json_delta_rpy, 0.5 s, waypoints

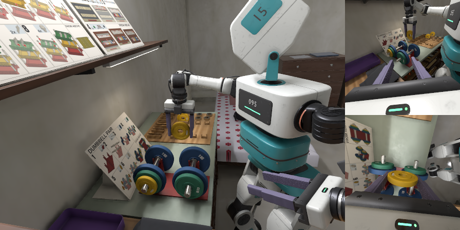R 413 -164 234, 5 -3 -100, -86 50 -6, 93. L 325 285 285, 36 -88 -31, -93 -38 0, 64. Base. Camera 638 640 695, -22 -89 -40, -96 28 -10

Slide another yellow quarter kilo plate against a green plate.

{"right": {"position": {"x": 56.8, "y": 185.4, "z": 10.3}, "rotation": {"roll": -0.6, "pitch": -1.6, "yaw": 0.6}, "grip": 0.62}, "left": {"position": {"x": -0.1, "y": 0.3, "z": 0.0}, "rotation": {"roll": -0.1, "pitch": 0.0, "yaw": 0.0}}}
